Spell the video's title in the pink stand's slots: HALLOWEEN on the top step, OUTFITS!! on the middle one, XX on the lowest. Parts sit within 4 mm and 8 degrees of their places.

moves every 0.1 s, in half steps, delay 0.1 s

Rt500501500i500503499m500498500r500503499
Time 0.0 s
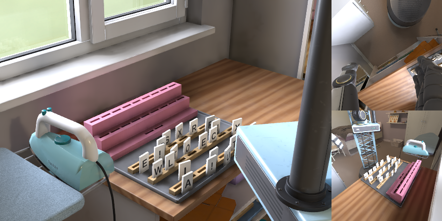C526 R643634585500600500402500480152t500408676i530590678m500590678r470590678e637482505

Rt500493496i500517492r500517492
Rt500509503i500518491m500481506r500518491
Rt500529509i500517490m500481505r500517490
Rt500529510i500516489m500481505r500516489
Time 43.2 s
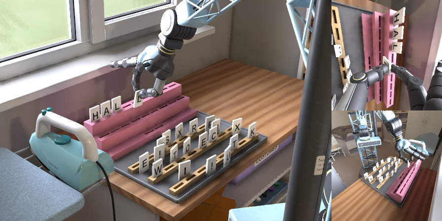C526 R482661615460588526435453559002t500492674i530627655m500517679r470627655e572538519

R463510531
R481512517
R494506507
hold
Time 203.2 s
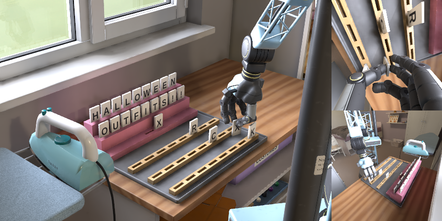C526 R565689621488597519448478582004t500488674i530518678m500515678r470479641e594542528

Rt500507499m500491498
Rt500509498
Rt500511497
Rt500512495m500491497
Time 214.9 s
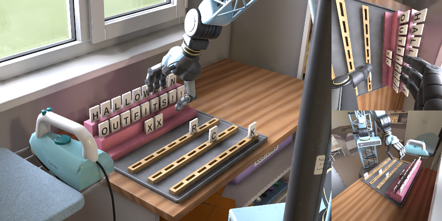C526 R505658600467590529432456558080t500448676i530550678m500551678r470550678e581527504

done
